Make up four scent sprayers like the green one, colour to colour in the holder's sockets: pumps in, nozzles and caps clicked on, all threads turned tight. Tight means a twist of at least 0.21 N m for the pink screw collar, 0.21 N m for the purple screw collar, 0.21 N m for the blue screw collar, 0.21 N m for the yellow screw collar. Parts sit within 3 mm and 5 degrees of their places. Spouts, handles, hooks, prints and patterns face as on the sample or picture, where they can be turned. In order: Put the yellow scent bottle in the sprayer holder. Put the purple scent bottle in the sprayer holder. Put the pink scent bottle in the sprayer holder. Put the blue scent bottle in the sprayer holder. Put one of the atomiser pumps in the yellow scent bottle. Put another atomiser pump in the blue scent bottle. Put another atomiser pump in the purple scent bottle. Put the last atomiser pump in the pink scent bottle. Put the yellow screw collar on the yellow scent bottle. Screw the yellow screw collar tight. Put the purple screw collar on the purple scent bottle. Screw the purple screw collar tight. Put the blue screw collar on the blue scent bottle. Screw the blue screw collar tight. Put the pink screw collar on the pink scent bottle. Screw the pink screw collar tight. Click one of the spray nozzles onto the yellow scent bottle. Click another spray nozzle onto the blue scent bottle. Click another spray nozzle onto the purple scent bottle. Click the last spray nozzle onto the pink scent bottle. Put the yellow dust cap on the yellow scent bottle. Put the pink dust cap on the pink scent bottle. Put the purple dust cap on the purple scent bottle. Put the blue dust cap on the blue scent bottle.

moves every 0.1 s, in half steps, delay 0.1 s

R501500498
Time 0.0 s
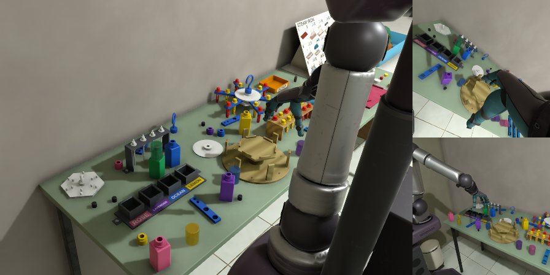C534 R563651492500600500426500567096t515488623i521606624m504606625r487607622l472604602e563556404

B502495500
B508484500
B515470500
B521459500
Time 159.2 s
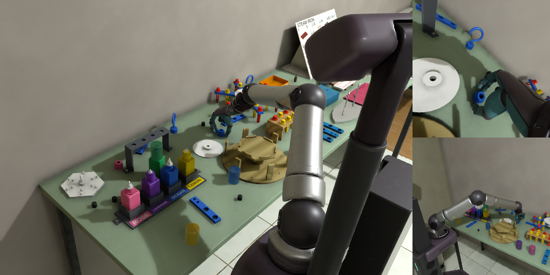C534 R525716580500600499421500561035t515521624i524571626m506571625r490541566l479539560e577629490

Rt500503500i500495500m500495500
Rt500503500i500495500m500495500
Rt500503500i500494500m500495500
Rt500503500i500494500m500495500
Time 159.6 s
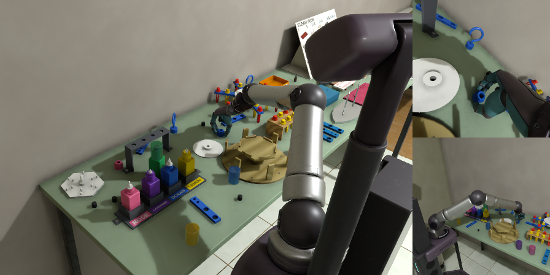C534 R525716580500600499421500561026t515524624i524565626m506566625r490541566l479539560e577629490

Rt500499500i500494500m500499500
Rt500503499i500498499m500499499
Rt501511498i499497498m500496498r500500498l500501498
Rt501515497i499496498m500495498r500500497l501500497
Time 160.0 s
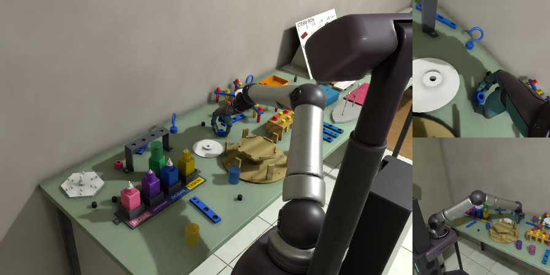C534 R525716580500600499421500561025t515524624i524563625m506564625r490541566l479539560e577629490

Rt501511498i499496499m500496499
R502490496t501511498i499494499m500495499r500500497l501500497
R502476496m500494498r500500497
R499450493500496500500t501512497i499492498m499493497l500500497
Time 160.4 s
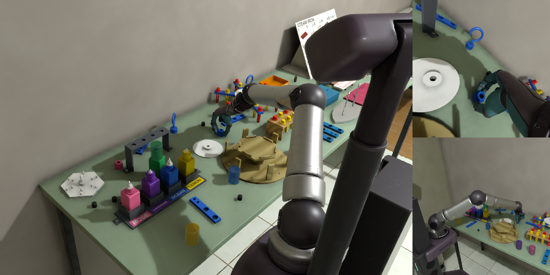C534 R525715580500600499421500561023t515526624i524564626m507564625r490540562l479539555e577629489

R496418490500492500500r500500497l500500498
R487390475500482500500t502513497l500500498
R477368456500468500500t502514497r500501497l500501498
R465366429500448500500l500501498
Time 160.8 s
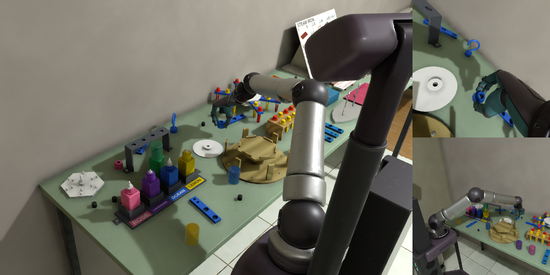C534 R524700577500600499416500554023t515526624i524563626m506564625r490540559l479540553e577622486

R450374406500428500500t502515497i499492498m500493498r500501498
R439396381500412500500t502517495i498491497m500492497r499501498l500501499
R428420366500398500500l500501499
R424444354497390501500
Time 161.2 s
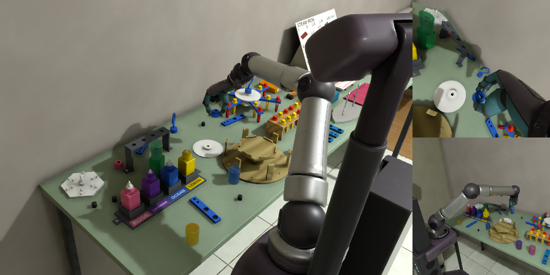C534 R515682560500600500401500513022t515526624i524563626m506564625r490542557l478541551e578616481

R420464348497384501500r500501499l500501499
R419480345497382501500
R417490344497380501500
R418498343498380499500
